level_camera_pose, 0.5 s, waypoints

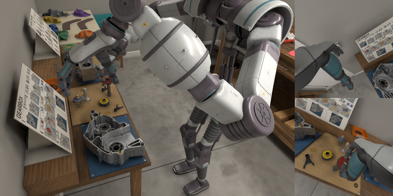R -235 787 1185, 9 98 -15, -94 3 -35, 11, tips 24 36 134, 26 78 136, 9 56 79. L -157 375 548, 0 100 0, 94 0 35, 119, tips 22 14 152, 30 -130 154, 6 -130 154. Base. Camera 895, 2 61 79, 100 -3 0
R441697546509598485406503465011t500500500i500500500m500500500 L461594387500600500594500535119t500500500i500500500m500500500 B500500500

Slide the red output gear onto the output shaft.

R443697543510599487406505465000t502518492i503483491m500499500
